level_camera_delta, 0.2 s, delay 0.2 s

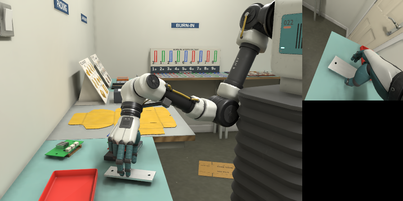R -60 345 682, -1 100 -3, -23 -3 -97, 66, tips 15 6 125, 23 87 125, 7 88 125, -10 41 66, -22 39 59. Base. Camera 1190, 0 22 97, 100 0 0

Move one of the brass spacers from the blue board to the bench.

R499462504500527499466t501517500i500481500m500481500r500500500l501500499 B500500500
